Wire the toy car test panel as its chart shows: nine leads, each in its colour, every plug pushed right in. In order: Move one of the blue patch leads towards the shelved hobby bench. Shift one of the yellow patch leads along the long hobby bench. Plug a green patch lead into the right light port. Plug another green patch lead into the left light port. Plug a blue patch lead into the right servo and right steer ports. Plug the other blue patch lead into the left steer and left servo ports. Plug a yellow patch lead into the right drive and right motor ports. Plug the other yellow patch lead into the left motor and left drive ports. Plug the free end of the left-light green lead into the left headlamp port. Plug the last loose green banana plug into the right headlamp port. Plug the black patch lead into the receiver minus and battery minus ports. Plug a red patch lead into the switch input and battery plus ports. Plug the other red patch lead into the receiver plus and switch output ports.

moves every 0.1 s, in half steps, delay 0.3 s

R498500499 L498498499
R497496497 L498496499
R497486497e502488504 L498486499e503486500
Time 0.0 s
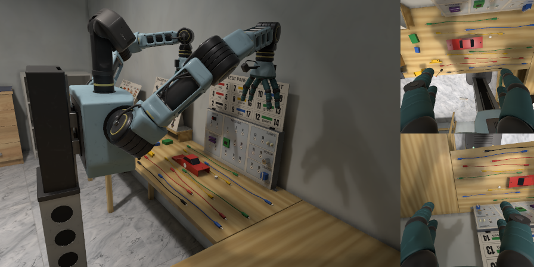C518 R549543475500600500448500586112t519434631i519566631m481566631r481434631e505509416 L479546551500600500552500414112t519566631i519434631m481434631r481566631e404507557

R497470497e500472503 L497470497e503472500
R498452499e502458504 L497454497e503456500
R497438497e501448508 L497440497e504446498
R498432499e501446508 L498432499e505442497
R498434499e499444507 L498432499e505442497
R498438499e501444506 L498438499e504444498
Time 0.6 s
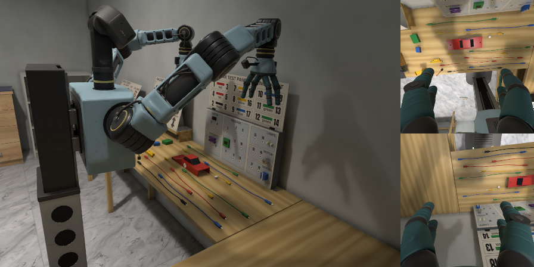C518 R549540475500600500449500586112t519434631i519566631m481566631r481434631e504505416 L479543551500600500552500414112t519566631i519434631m481434631r481566631e404504557

R498442499e501444506 L498442499e503444500
R497444497e500444503 L498444499e503444500
R497444497e500446503 L498444499e503444500
R497446497e502448501 L497446497e503446500
R498444499e502448504 L497444497e503446500
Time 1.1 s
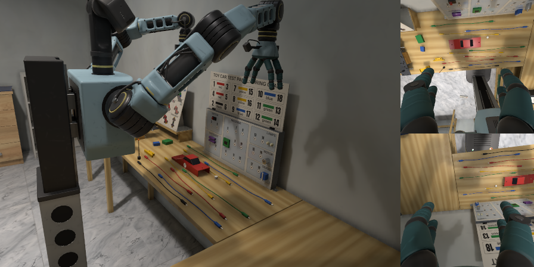C518 R549527475500600500449500586112t519434631i519566631m481566631r481434631e504494417 L479530551500600500551500414112t519566631i519434631m481434631r481566631e405492556

R498446499e502448504 L497446497e503446503
R498444499e502446504 L498444499e504446501
R497446497e502446501 L498446499e504446501
R497454497e504448498 L498452499e503446503
R497466497e504458498 L497466497e500458503
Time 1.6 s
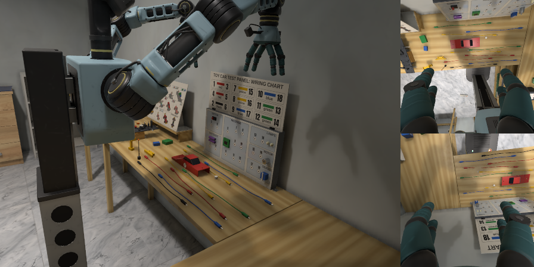C518 R549515475500600500449500586112t519434631i519566631m481566631r481434631e504483417 L479519551500600500552500414112t519566631i519434631m481434631r481566631e405481556

hold
hold
hold
R498498499
hold
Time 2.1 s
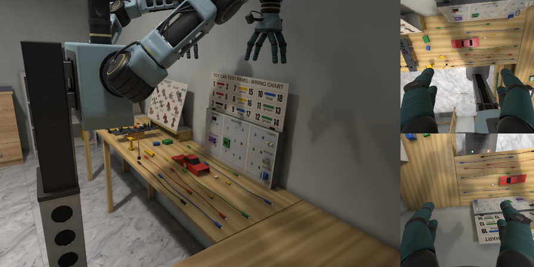C518 R549507475500600500448500586112t519434631i519566631m481566631r481434631e505473416 L479510551500600500552500414112t519566631i519434631m481434631r481566631e404471557

hold
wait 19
L501502496498500499500
L503510487493502499500
L510524472484506497500
L516540451470510496500
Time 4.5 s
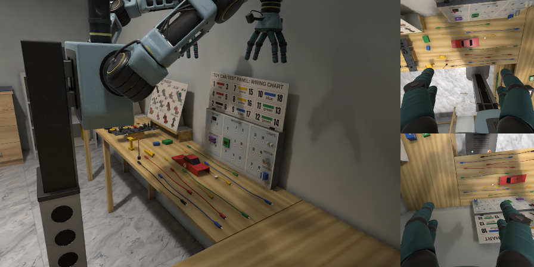C518 R549507475500600500449500586112t519434631i519566631m481566631r481434631e505473416 L479510551500600500552500414112t519566631i519434631m481434631r481566631e404471557

L524554429457514493500
L526560408442514492500
L525562389429512492500e522568549
L522554374417508492500e520582555
L519540366405502490500e515596558
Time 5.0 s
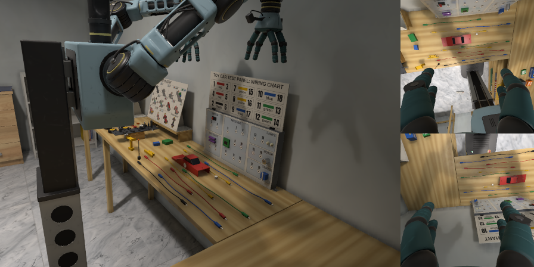C518 R549507475500600500449500586112t519434631i519566631m481566631r481434631e505473416 L483517542502599483546484413112t519566631i519434631m481434631r481566631e407476561

L514518365394492491500e506606556
L514494375386480495500e494618555
L515470396381468501500e482628550
L521454430379456510500e470630543
L531448468377442521500e458628533
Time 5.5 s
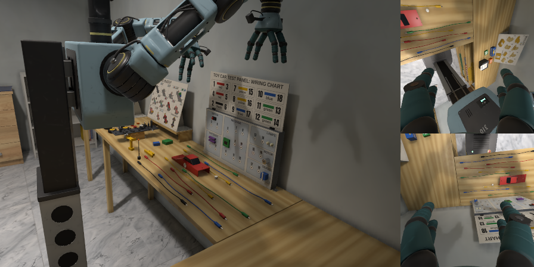C518 R549507475500600500449500586112t519434631i519566631m481566631r481434631e505473416 L487525516506571430541435437112t519566631i519434631m481434631r481566631e409494572

L548458511379426538500e441622525
L572488548380410565500e435612514
L588538576386400596500e434598505
L593596588395400620500e446580500
L576648587400406635500
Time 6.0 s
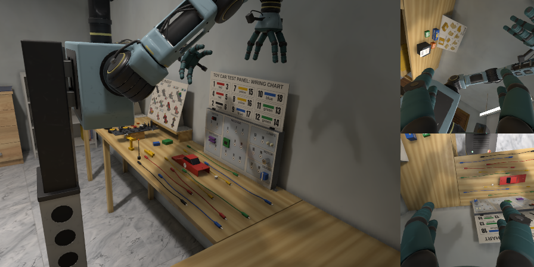C518 R549507475500600500449500586112t519434631i519566631m481566631r481434631e505473416 L495515505535502406558421520112t519566631i519434631m481434631r481566631e400518579

L545688581407410641500
L505716566414412641500e475544493
L462730554422414640500e478538492
L417730538430416637500e481532492
L379718523441418630500e484528492
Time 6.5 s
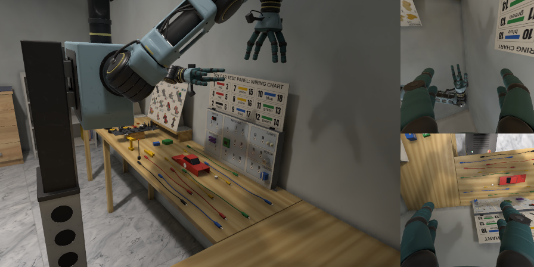C518 R549507475500600500449500586112t519434631i519566631m481566631r481434631e505473416 L512538523588504452547515587112t519566631i519434631m481434631r481566631e392532578

L349696509453422624500e484528492
L328668499465428616500e484524492
L320636493477434608500e488522493
L320604490487442598500e489520494
L328576489495452589500e492518494
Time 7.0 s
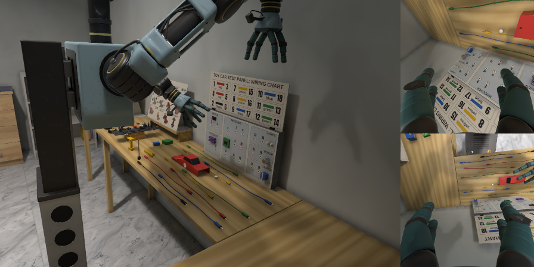C518 R549507475500600500449500586112t519434631i519566631m481566631r481434631e505473416 L496579530576563484467559574112t519566631i519434631m481434631r481566631e388536576

L345552490499460577500e492518494
L367534492502468564500e494514495
L393520493505476551500e498512496
L420510497505482538500e500510497
L448504497503490525500
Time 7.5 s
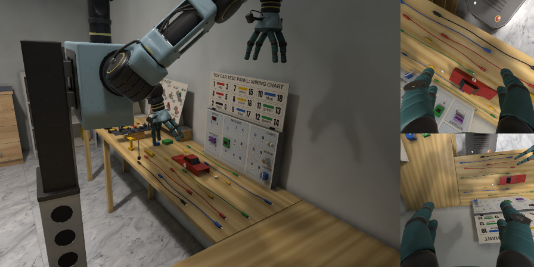C518 R549507475500600500448500586112t519434631i519566631m481566631r481434631e505473416 L458602529522598496411521541112t519566631i519434631m481434631r481566631e384540575

L473500499501494514500
L488500498
hold
hold
hold
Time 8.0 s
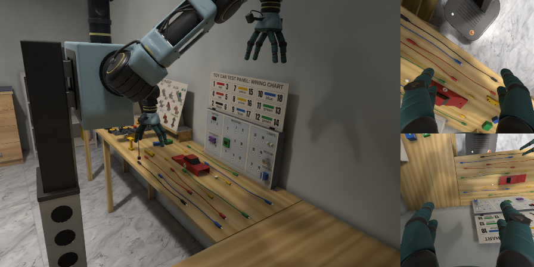C518 R549507475500600500449500586112t519434631i519566631m481566631r481434631e505473416 L444604529501600499405501533112t519566631i519434631m481434631r481566631e383541574

hold
L500498497
L498498496
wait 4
R497502503504498501500
R496512515510496503500
R492522535522492508500
R486534558537486512500
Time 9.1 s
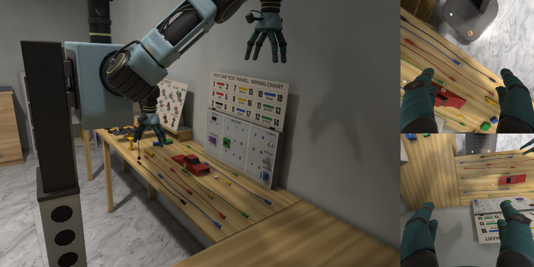C518 R549507475500600500448500586112t519434631i519566631m481566631r481434631e505473416 L444604528500600500405500532112t519566631i519434631m481434631r481566631e383541574

R479540580553482517500
R469540601568482524500
R460530617584484530500
R452518626596486534500e547566458
R448502628605492539500e546576453
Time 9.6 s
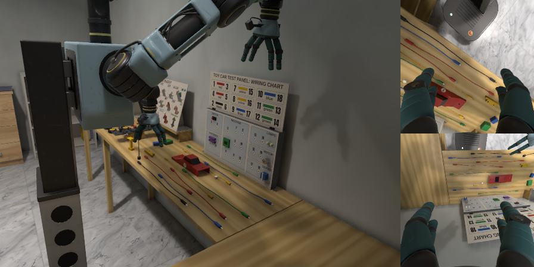C518 R546513486492598520443479579112t519434631i519566631m481566631r481434631e509478413 L444604528500600500405500532112t519566631i519434631m481434631r481566631e383541574

R454492620611502541500e545588451
R468490606611516544500e544604448
R490500582605532542500e540618447
R517524555591552540500e531626443
R542558524571570540500e521632442
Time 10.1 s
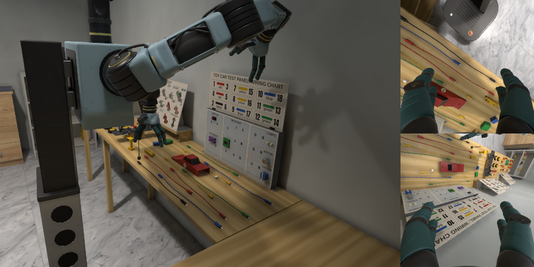C518 R537515510470566569448428547112t519434631i519566631m481566631r481434631e517489406 L444604528500600500405500532112t519566631i519434631m481434631r481566631e383541574

R562604491543586540500e508630437
R568652455511594537500e495624434 Le504502498
R554700420477594538500e483614429
R525736386447584537500e473598429
R481758356421568537500e464584427
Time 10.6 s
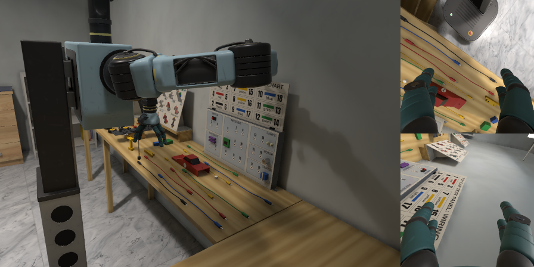C518 R543522522497506600484401506112t519434631i519566631m481566631r481434631e522517393 L444604528500600500405500532112t519566631i519434631m481434631r481566631e383541574

R434760331401548536500e458568428
R390744312390528537500e456556433
R357712302386508539500e457542439
R337672298390492540500e457530445
R332630304398478541500e462518451
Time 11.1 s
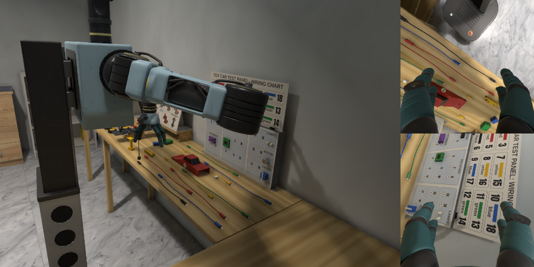C518 R547565501538542582515409539112t519434631i519566631m481566631r481434631e517532380 L444604528500600500405500532112t519566631i519434631m481434631r481566631e383542574

R337590316409470539500e466510459
R354556337421468537500e473506470
R378530365435470532500e478508477
R407514396450474527500
R437506428465480518500
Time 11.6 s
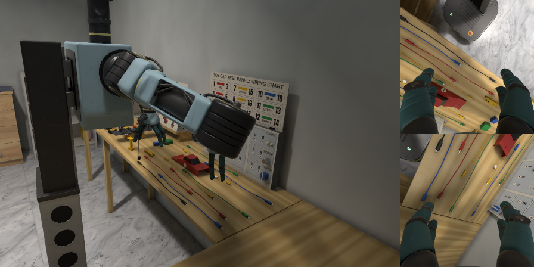C518 R517600461520593532529463588112t519434631i519566631m481566631r481434631e508537368 L444604528500600500405500532112t519566631i519434631m481434631r481566631e383542574

R464502458
R482500481491494505500
hold
hold
hold
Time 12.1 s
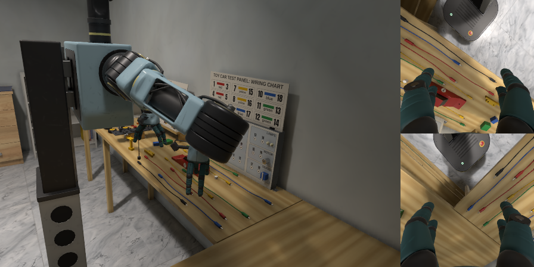C518 R498604440501600501516499599112t519434631i519566631m481566631r481434631e505538364 L444604528500600500405500532112t519566631i519434631m481434631r481566631e383542574

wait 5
R496500499t500508500i500492500m500492500r500508500 Lt500492500i500508500m500508500r500492500
R496500499499502502500t500512500i500488500m500488500r500512500 Lt500488500i500512500m500512500r500488500
Rt500512500m500488500r500512500 L497500500501500498500t500488500i500512500m500512500r500488500
R497498497t500511500i500489500m500489500r500511500 Lt500489500i500511500m500511500r500489500
Rt500511500i500489500m500489500r500511500 Lt500489500i500511500m500511500r500489500
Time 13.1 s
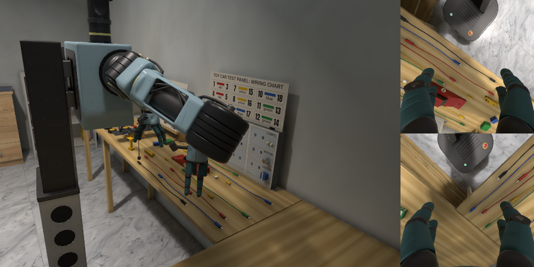C518 R498604440500600500515500599112t519435631i519565631m481565631r481435631e505538364 L444604528500600500405500532112t519565631i519435631m481435631r481565631e383542574

Rt500511495i500489498m500489497r500511497 Lt500489495i500511497m500511497r500489497
Rt500511489i500489492m500489492r500511492 Lt500489489i500511492m500511492r500489492
Rt500516483i500488487m500487486r500513486 Lt500484483i500513486m500513486r500487486
Rt500514485i500484483m500484483r500516483 Lt500486484i500516483m500516483r500484483
Rt500511489i500487486m500487486r500513486 Lt500488489i500513486m500513486r500487486 B505502502
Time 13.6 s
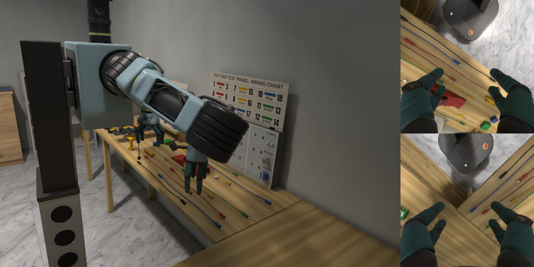C518 R497604439499600500516500599077t519455631i519547631m481547631r481453631e505538364 L444604528500600500405500532076t519545631i519453631m481453631r481547631e383541574

Rt500509493i500490489m500490490r500510490 Lt500491493i500510489m500510489r500490489 B516508506
Rt500508496i500492493m500492494r500508494 Lt500491496i500508493m500508493r500492493 B529515511
Rt500509498i500492496m500492496r500508496 Lt500491498i500508496m500508496r500492496 B541522515
Rt500506499i500491498m500491498r500509498 Lt500494499i500509498m500509498r500491498 B550526518
Rt500505498i500496497m500497497r500504497 Lt500496498i500504497m500504497r500495497 B554528519
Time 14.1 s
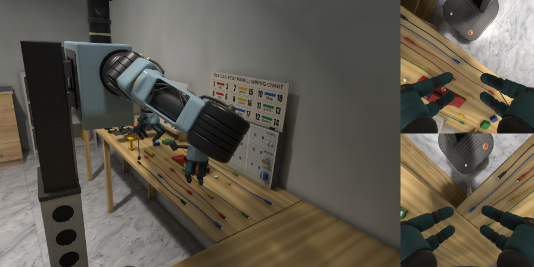C518 R499604442500600500515500599036t519475611i519527612m481527612r481473612e510538371 L444604531501600501405500531035t519525610i519473612m481473612r481527612e385541579

Rt500501500i500499500m500499500r500501500 Lt500499500i500501500m500501500r500499500 B552527519
Rt500503498i500495497m500495497r500505497 Lt500497499i500505498m500505498r500495498 B545523517
Rt500500501i500499501m500499501r500501501 Lt500500501i500500501m500500501r500500501 B535518513
Rt500503499i500496498m500496498r500504498 Lt500497498i500504498m500504498r500496498 B522511508
Rt500499501i500499501m500500501r500500501 Lt500501501i500500501m500500501r500500501
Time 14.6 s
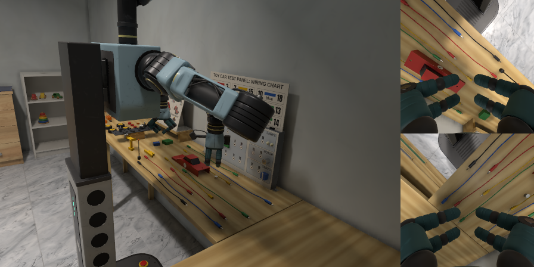C518 R515605475499600499509501600021t519483609i519520609m481520609r481480609e529538403 L455605560500600500403500525020t519517608i519480608m481480608r481519608e391541602

R499500493501500499500
R499500493i500500501
hold
Lt500501500
hold
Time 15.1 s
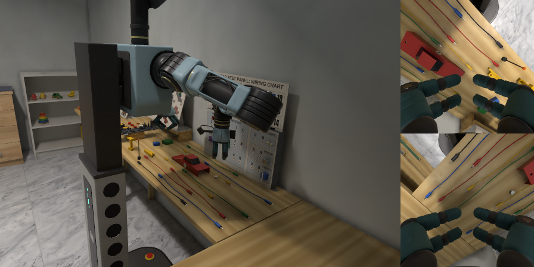C518 R518604483500600500507500600017t519483609i519517609m481517609r481483609e533537409 L456604567501600500403500523017t519516609i519483608m481483608r481517608e392541607

hold
L497498497
hold
hold
hold
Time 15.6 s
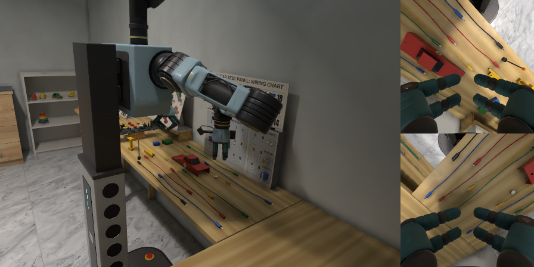C518 R519604484500600500507500600018t519483609i519517609m481518609r481483609e533538410 L457605567500600500403500523018t519517609i519483609m481483609r481517609e392541607

hold
E491509
E476525
E464537
E467534
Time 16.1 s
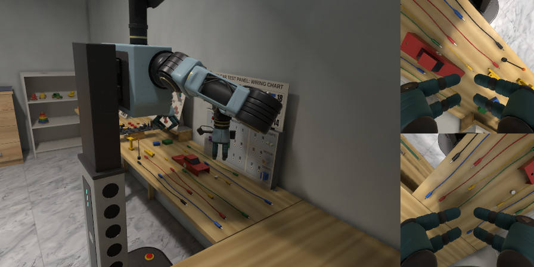C518 R519604484500600500507500600018t519483609i519517609m481518609r481483609e533538410 L457604567500600500403500523019t519517609i519483609m481483609r481517609e392541607

hold
hold
hold
hold
hold
